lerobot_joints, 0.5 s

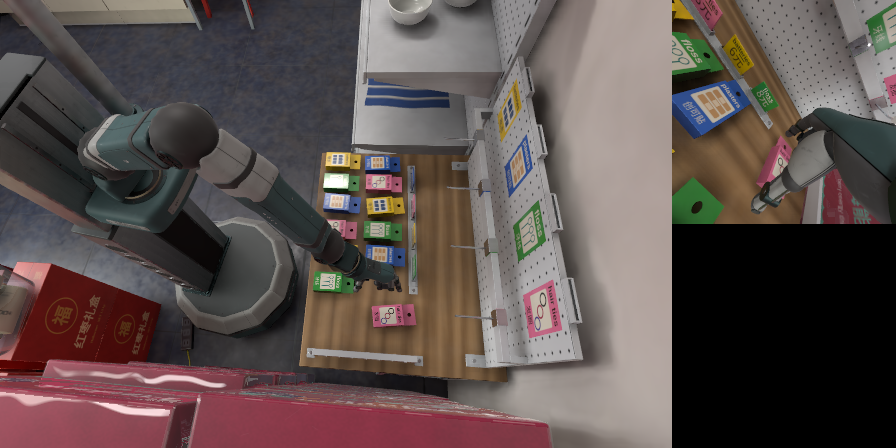R joints 9 53 98 -12 -26, 674 -95 75, 7 -27 -96, 98 20 1, 68, tips 15 -9 124, 15 103 125, 6 44 74. Torso joints 650. Base. Camera 679 -317 981, -16 38 -91, 97 22 -7
{"j1.pos": 8.8, "j2.pos": 52.7, "j3.pos": 98.2, "j4.pos": -11.5, "j5.pos": -25.6, "grip.pos": 70, "thumb_x.pos": 15.2, "thumb_y.pos": -9.4, "thumb_z.pos": 123.9, "index_x.pos": 15.3, "index_y.pos": 102.6, "index_z.pos": 124.6, "middle_x.pos": 5.7, "middle_y.pos": 43.9, "middle_z.pos": 74.1, "t1.pos": 650.1, "forward.pos": 0.0, "left.pos": 0.0, "turn_left.pos": 0.0}

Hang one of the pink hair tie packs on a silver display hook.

{"j1.pos": 13.9, "j2.pos": 49.8, "j3.pos": 93.2, "j4.pos": -0.4, "j5.pos": -14.6, "grip.pos": 71, "thumb_x.pos": 15.3, "thumb_y.pos": -9.4, "thumb_z.pos": 123.9, "index_x.pos": 15.3, "index_y.pos": 102.7, "index_z.pos": 124.5, "middle_x.pos": 5.7, "middle_y.pos": 43.9, "middle_z.pos": 74.2, "t1.pos": 650.1, "forward.pos": 0.0, "left.pos": 0.0, "turn_left.pos": 0.0}
